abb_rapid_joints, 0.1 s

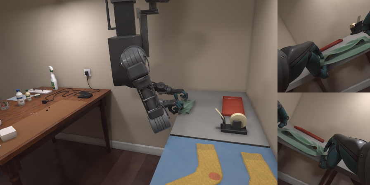R joints 20 16 -97 109 -57 -109 102, 312 22 6, 62 -5 -78, 75 -26 61, 10, tips 17 28 107, 18 62 108, 6 44 75, -10 40 66. L joints -40 28 -1 124 -100 12 125, 382 202 8, 52 -35 -78, -74 27 -61, 16, tips 17 -22 107, 18 -62 108, 6 -44 74, -10 -41 66. Torso joints 404. Base. Camera 96 -1162 561, -4 95 -32, 100 2 -8
T_ROB_R: MoveAbsJ [20.2,15.7,-97.3,109.2,-56.7,-108.9,101.5], vmax, fine, tool0;
T_ROB_R: g_MoveTo 9.6;
T_ROB_R: Set_thumb [17.4,28.3,106.6];
T_ROB_R: Set_index [18.2,62.4,108.1];
T_ROB_R: Set_middle [6.3,43.5,74.6];
T_ROB_R: Set_ring [-10.0,40.2,66.5];
T_ROB_L: MoveAbsJ [-40.0,27.6,-1.4,124.3,-100.1,12.1,125.4], vmax, fine, tool0;
T_ROB_L: g_MoveTo 15.8;
T_ROB_L: Set_thumb [16.7,-22.2,106.6];
T_ROB_L: Set_index [17.8,-62.3,108.0];
T_ROB_L: Set_middle [6.1,-43.7,74.1];
T_ROB_L: Set_ring [-9.9,-40.6,65.8];
Set_torso [404.2];
Set_base [0.0,0.0,0.0];

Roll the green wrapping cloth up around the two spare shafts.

T_ROB_R: MoveAbsJ [20.3,15.7,-97.3,109.4,-56.8,-109.0,101.4], vmax, fine, tool0;
T_ROB_R: g_MoveTo 4.3;
T_ROB_R: Set_thumb [17.4,31.9,106.6];
T_ROB_R: Set_index [18.2,57.4,108.1];
T_ROB_R: Set_middle [6.3,43.5,74.7];
T_ROB_L: MoveAbsJ [-39.8,27.8,-1.4,124.3,-100.4,12.0,125.9], vmax, fine, tool0;
T_ROB_L: g_MoveTo 13.1;
T_ROB_L: Set_thumb [16.0,-22.5,106.4];
T_ROB_L: Set_index [18.8,-57.3,108.0];
T_ROB_L: Set_middle [6.1,-43.8,74.3];
T_ROB_L: Set_ring [-9.9,-40.6,65.6];
Set_base [0.0,-0.1,0.0];
